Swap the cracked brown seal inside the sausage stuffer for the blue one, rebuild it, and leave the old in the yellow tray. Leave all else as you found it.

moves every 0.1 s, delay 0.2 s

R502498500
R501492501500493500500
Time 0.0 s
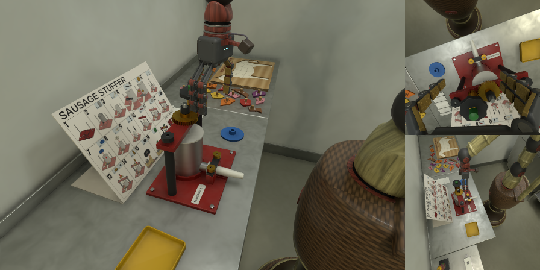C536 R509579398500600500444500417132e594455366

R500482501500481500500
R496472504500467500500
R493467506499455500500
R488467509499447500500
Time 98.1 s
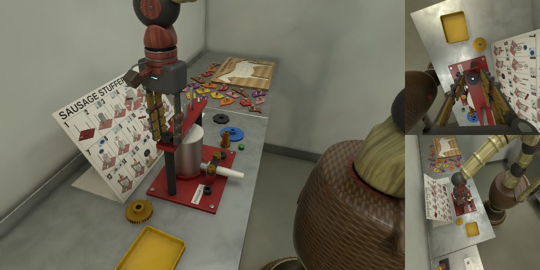C536 R481585368500600500429500570043e572464361

R502498500500534500500
hold
hold
R501499500500500501479
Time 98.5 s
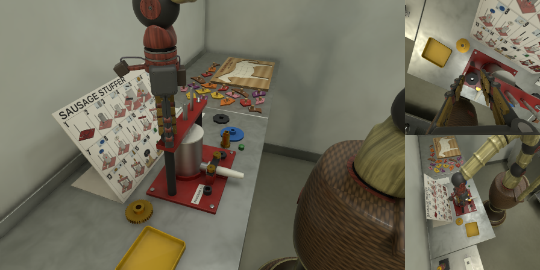C536 R481585368501600500485500599043e572464361

hold
R502498500500500500500
hold
hold
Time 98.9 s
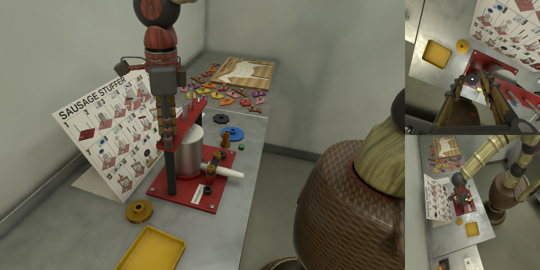C536 R481586368500600500485500599043e572464361

hold
hold
hold
R501498501500499500500
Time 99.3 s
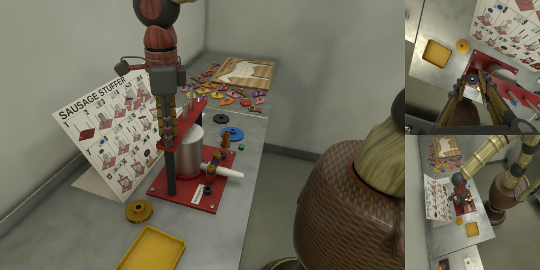C536 R481585368500600500485500599031e572464361

R501498501500483500500
R501498501500461501500
R501498500499446501500
R501498500499442500500
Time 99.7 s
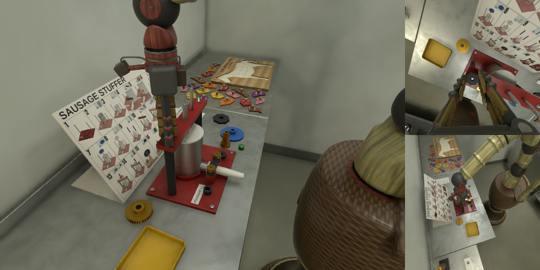C536 R481585368500600500477500597031e572464361

R501498500499441500500
R502498500499440500500
R502498500499440500500
R502498499499441500500
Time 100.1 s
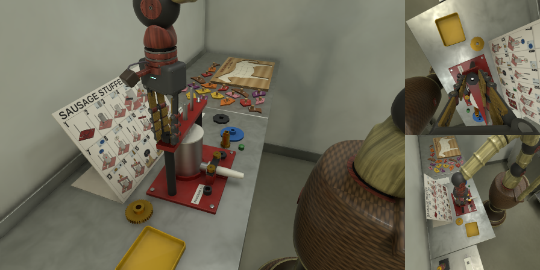C536 R481585368500600500410500544031e572464361

R503498499499441500500
R503498499499441500500
R503498499499440500500
R504498500499440500500
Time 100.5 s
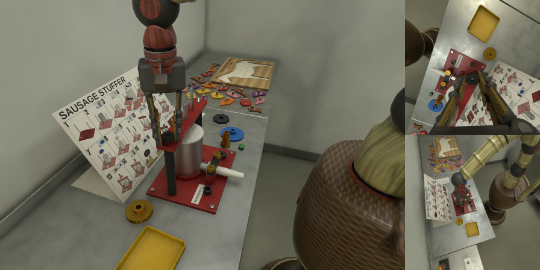C536 R480585368500600500407500463031e572464361

R504498500499441499500
R504498500499441499500
R504498500499441499500
R504498500499441499500
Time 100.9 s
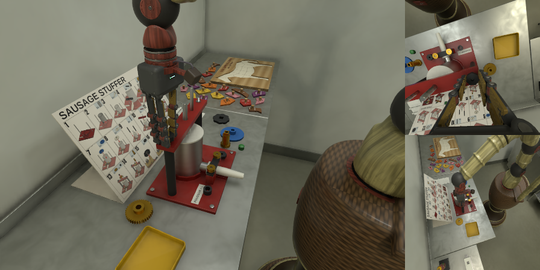C536 R480585368500600500456500410031e572464361

R504498501499441499500
R504498501499440499500
R504498501499440499500
R504498501499441500500
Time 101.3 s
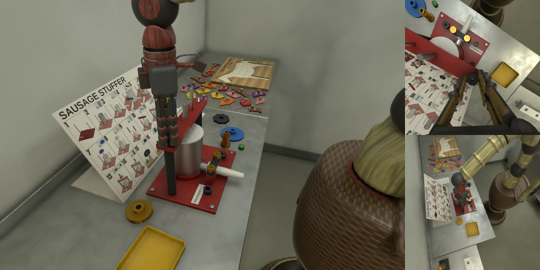C536 R480585368500600500536500407031e572464361

R503498501500441500500
R503498501500441500500
R503498501500440500500
R503498501500440500500
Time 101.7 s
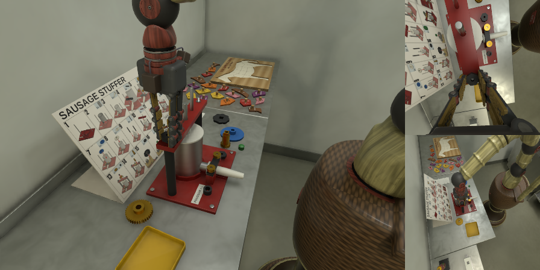C536 R481585368500600500597500474030e572464361

R503498501499441500500
R503498501499441500500
R503498501499441500500
R502498501499441500500
